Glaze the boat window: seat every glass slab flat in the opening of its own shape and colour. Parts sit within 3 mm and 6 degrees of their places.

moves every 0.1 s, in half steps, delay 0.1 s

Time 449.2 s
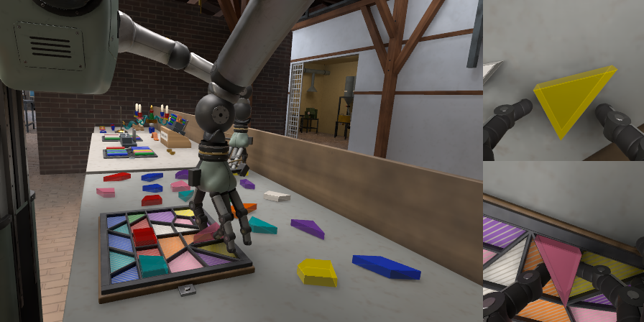C511 R486562400500600499576499435021t500480645i523578645m500518646r477578645e517451345 L499565562498600497542504591064t500542645i523397629m500461647r477397629e435458553

L497504497t500489500m500511500
Rm500501501 Lt500498500m500503500
R499504497t500500499m500502501 Lt500493499i500503503m500508498r500503503
Rt500498500m500504501 Lt500489498i500506505m500514497r500506505
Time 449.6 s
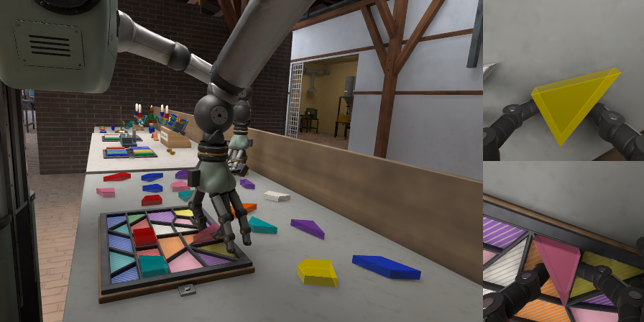C511 R486562400501600499576499435024t500477645i523578645m500519646r477578645e517452345 L500566562499600497542503591049t500535645i523397629m500469647r477397629e436458553

Rt500494499i500508496m500509501r500508496 Lt500487498i500506505m500517496r500506505
Rt500493500i500514493m500511502r500514493 Lt500487497i500506505r500506505
Ri500514492m500512502r500514492 Li500506505m500514496r500506505
Rt500499500i500513491r500513491 Lt500487497i500507505m500515496r500506505
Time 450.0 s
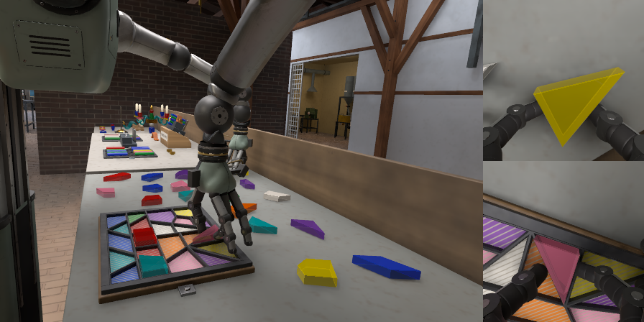C511 R486562401500600499576499435029t500473645i523585642m500520645r477585642e517452345 L500567562499600497542503591042t500533645i523403634m500474646r477403634e436458553

R499494497t500498500i500511491m500510501r500511491 L497488497t500488498r500507505
R499480497t500495500i500510493r500510493 L497474497i500507505
R496466498t500493500m500505500 L499454497i500507504
R496456498m500503500 L498438495i500507504r500502501
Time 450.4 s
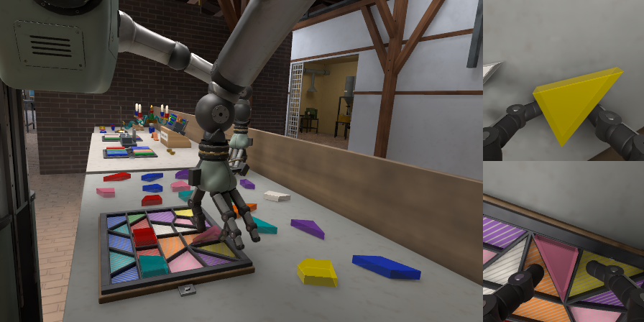C511 R487560400500600499576499434044t500470645i523599632m500532647r477599632e516451345 L500564562498600497542504591041t500532645i523409638m500473646r477410639e435457553

R508458497500506500500i500501499r500501499 L499440482500508500500i500507504r500502501
R519470495500514500500 L499456462501520498500i500507504r500503501
R538480493500524500500 L502472431503538497500i500506503r500504502
R560486492500536500500 L504480401503556497500r500504502
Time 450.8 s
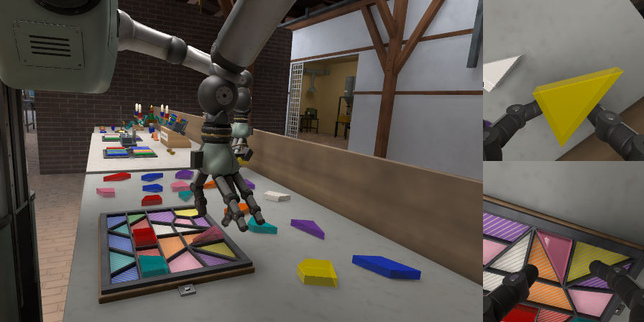C511 R488552400500600499572499431052t500465645i523602629m500534647r477602629e516445342 L499553558499600497548503588041t500532645i523417643m500473646r477413641e432452555

R573492488500544500500 L504486382503566497500r500505503e521484492
R577496488500548500500 L505490373506572496500i500502501e533484484
R579496489500550500500 L503496368506576496500e544492475
R581498490500550500500 L503498368505578498500e555492469
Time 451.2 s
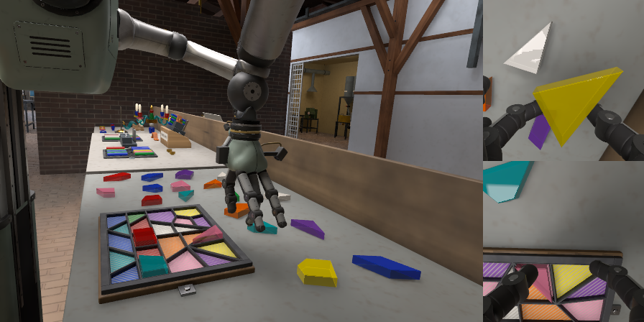C511 R503550398500600499547499412052t500465645i523602629m500534647r477602629e513443335 L501551535501600501583499556041t500532645i523421645m500473646r477418644e435449554

R578500491500548500500 L503500368507576499500
R578500491498548499500 L504498371507574499500
R578498491498548499500 L502498370506574501500
R576498490498548499500 L501498372508574501500
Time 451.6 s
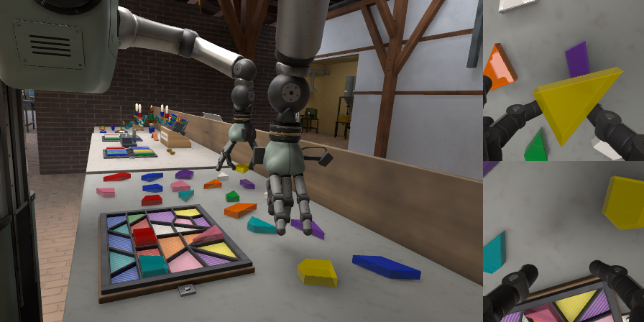C511 R522550397498600499511499401052t500465645i523602629m500534647r477602629e513443333 L502551506504600505600496499041t500532645i523422645m500473646r477419644e448447545

R576498490498548499500e506500516 L501498372508574501500e583490416
R578498491498550499500 L502498370508576501500
R578498491498550499500 L502498370508576501500
R576500490498548499500 L503498373510574502500
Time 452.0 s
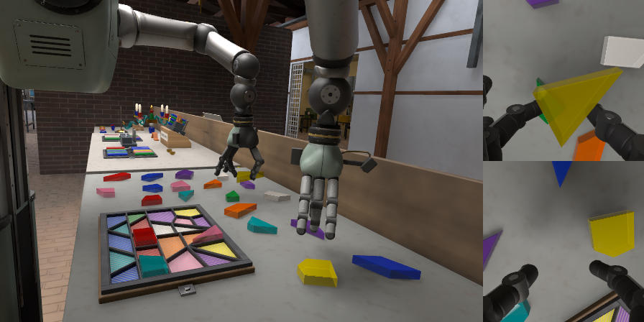C511 R539550395498600498473498404052t500464645i523602629m500534647r477602629e514444335 L503551478506599509583500444041t500532645i523422645m500473646r477419644e466445528

R580500491499548497500 L502500370511574505500
R578502492499548497500 L502500374511572505500
R576504492498548499500 L502502374511574505500
R576504492498548499500 L502502376510574507500
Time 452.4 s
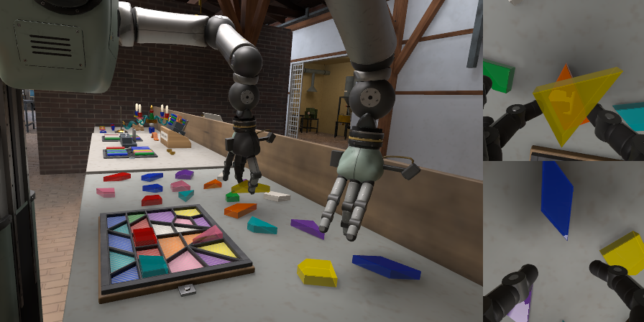C511 R557551393497600499440497420052t500464645i523602629m500534647r477602629e516447342 L504551449508599513540509409041t500532645i523422645m500473646r477420645e479445501

R566504494496542498500 L501502389508564506500
R556504496497536497500 L500502406507554505500
R536502498499524497500 L500500439505538502500
R518498499498512499500 L498498469504520502500
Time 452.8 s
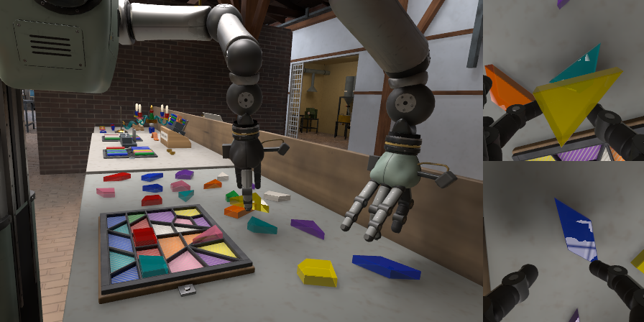C511 R573552391496600498417496444052t500464645i523602629m500534647r477602629e518451354 L506552425510598516491517402041t500532645i523422645m500473646r477420645e483445475

R506496501498504499500 L498498490500508500500
hold
R496498500 L497498503
hold
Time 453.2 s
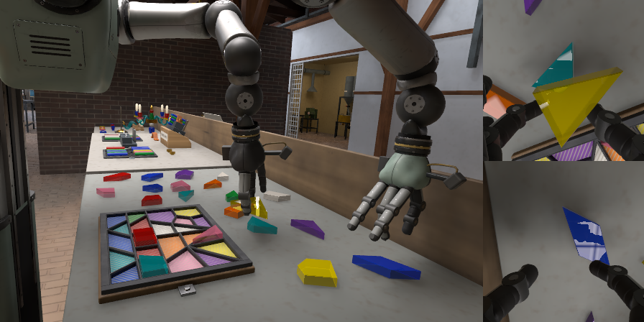C511 R576552391496600498414496449052t500464645i523602629m500534647r477602629e518452357 L506552420511598517481518403041t500532645i523422645m500473646r477420645e483445470

hold
hold
hold
R494496504 L496498505
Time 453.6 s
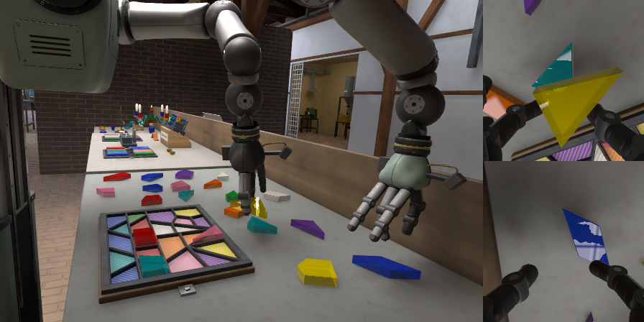C511 R576552391497600498414496448052t500464645i523602629m500534647r477602629e518452357 L506552420511598516482518403041t500532645i523422645m500473646r477420645e483445470

hold
R495496502 L497498503
hold
hold
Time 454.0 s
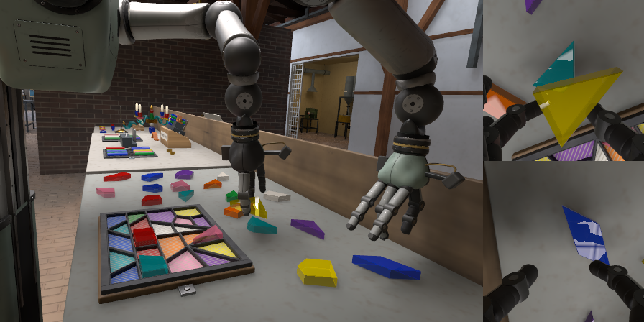C511 R575552391497600498414496448052t500464645i523602629m500534647r477602629e518452357 L506553421511598516482518403041t500532645i523422645m500473646r477420645e483445471

B499499501
B495494505
B488484513
B481472521
L494496493503500499500 B474463528
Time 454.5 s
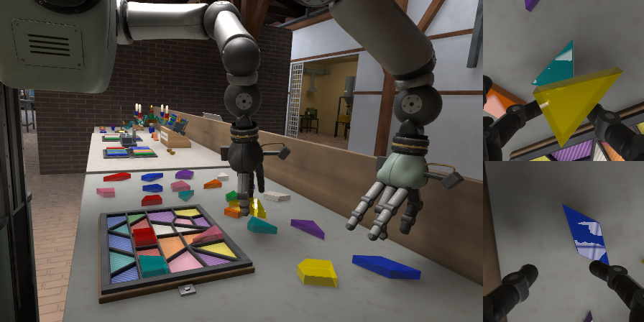C511 R575552392496600498415496447052t500464645i523602629m500534647r477602629e518452355 L504553420511598516483518403041t500532645i523422645m500473646r477420645e481445468

B469456533
B466451537
B466449538
B466449539
